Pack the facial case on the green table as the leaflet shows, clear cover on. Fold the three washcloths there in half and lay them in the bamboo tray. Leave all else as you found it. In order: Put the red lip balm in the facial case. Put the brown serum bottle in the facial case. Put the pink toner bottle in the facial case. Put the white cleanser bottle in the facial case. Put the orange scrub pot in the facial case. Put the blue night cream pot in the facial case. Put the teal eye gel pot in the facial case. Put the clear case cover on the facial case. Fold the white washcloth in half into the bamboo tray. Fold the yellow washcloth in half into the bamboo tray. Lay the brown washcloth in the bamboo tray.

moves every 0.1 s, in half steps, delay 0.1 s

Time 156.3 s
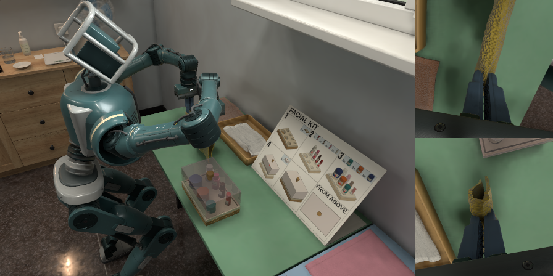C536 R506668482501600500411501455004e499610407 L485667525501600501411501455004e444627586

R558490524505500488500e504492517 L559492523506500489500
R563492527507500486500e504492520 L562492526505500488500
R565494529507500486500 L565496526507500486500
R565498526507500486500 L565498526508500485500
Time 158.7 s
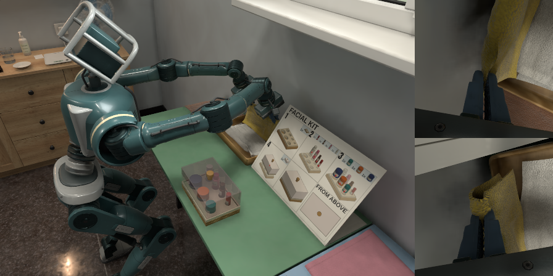C536 R578675514543588522422548460004e510622441 L557674557543587523422549461004e459635556

R500500500500500497500
hold
R500500500
hold
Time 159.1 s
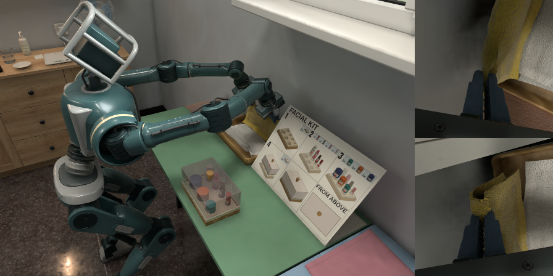C536 R579675514544587522423549460004e510623442 L557674557544587523422549461004e460635555

hold
hold
hold
hold
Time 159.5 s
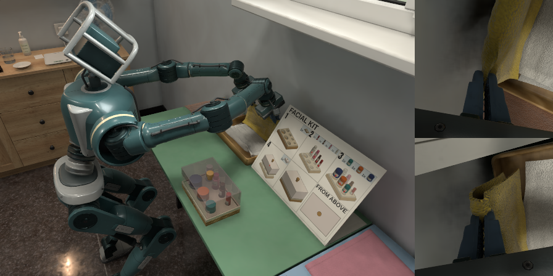C536 R579675514544587522422549461004e510623442 L557674557544587523422549461004e460635555

hold
hold
hold
hold
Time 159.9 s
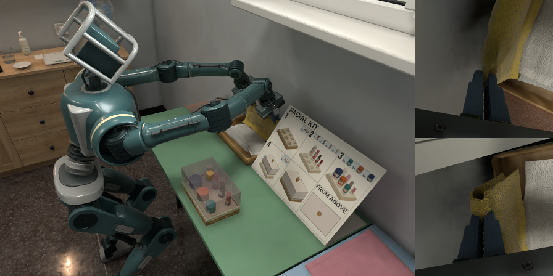C536 R579675514544587522422549461004e510623442 L557674557544587523422549461004e460635555

hold
R500504500 L500504500
R499508498 L499508498
R493510495 L495510497
R489510494 L490508495
